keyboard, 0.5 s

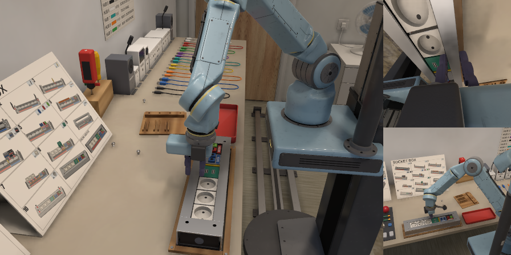R 23 495 654, -1 100 1, -99 -1 15, 22. Base. Camera 1405, 0 50 87, 100 -1 0

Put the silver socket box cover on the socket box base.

> d1 f3 w2 i1 x22
